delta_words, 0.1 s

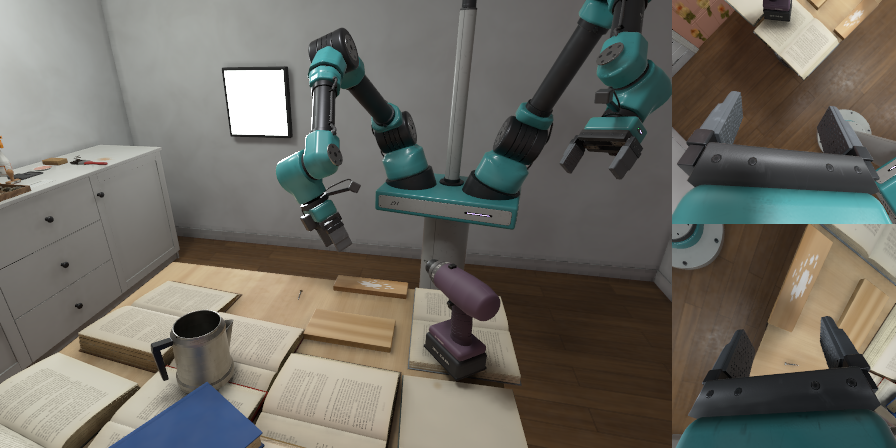R -9 423 854, 44 89 -14, 33 -30 -89, 82. L 509 229 776, -57 74 -36, -39 15 91, 94. Camera 572, -1 40 91, 100 2 0

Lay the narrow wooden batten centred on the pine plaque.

R right 25 down 16 near 13 tipaway 7 cw 13 tipright 10 L right 0
